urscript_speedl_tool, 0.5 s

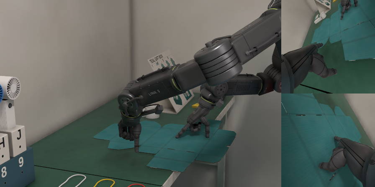R 213 563 1599, 22 98 4, -98 22 -1, 52, tips 16 11 104, 21 123 79, 4 30 61, -8 28 56, -16 26 59. L -26 495 1320, 2 100 -8, 15 -9 -98, 50, tips 16 -13 105, 22 -121 82, 4 -30 61, -7 -28 56, -16 -28 53. Base. Camera 1369, 0 24 97, 100 1 0

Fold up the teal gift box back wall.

speedl(in_tool([0.001, -0.001, -0.002, -0.62, -0.25, 0.08]), a=5) # right
rq_move(129) # right
set_thumb([0.006, 0.010, 0.002]) # right
set_index([-0.003, 0.008, -0.014]) # right
set_middle([0.000, 0.000, 0.000]) # right
set_ring([0.000, 0.000, 0.000]) # right
set_little([-0.003, 0.004, -0.009]) # right
speedl(in_tool([-0.031, -0.026, 0.026, 0.16, -0.01, 0.60]), a=5) # left
rq_move(98) # left
set_thumb([0.000, 0.000, 0.000]) # left
set_index([0.000, 0.000, 0.000]) # left
set_middle([0.000, 0.000, 0.000]) # left
set_ring([0.000, 0.000, 0.000]) # left
set_little([0.000, 0.000, 0.000]) # left
set_base([0.000, 0.000, 0.000])
